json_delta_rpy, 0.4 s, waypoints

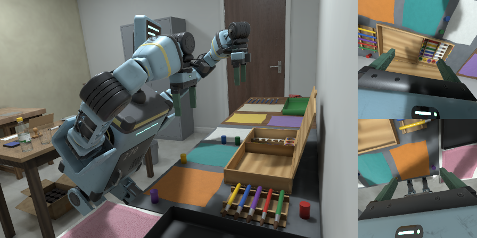R 421 -97 322, 0 0 -100, 0 -100 0, 110. L 524 256 365, 0 0 -100, 0 100 0, 110. Base. Camera 774 -826 495, -45 86 -25, 89 44 -9

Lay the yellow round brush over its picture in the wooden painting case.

{"right": {"position": {"x": 0.2, "y": 0.2, "z": -0.1}}, "left": {"position": {"x": 0.2, "y": 0.2, "z": -0.1}}, "base": {"forward": 9.5, "left": -7.3, "turn_left": 0.0}}
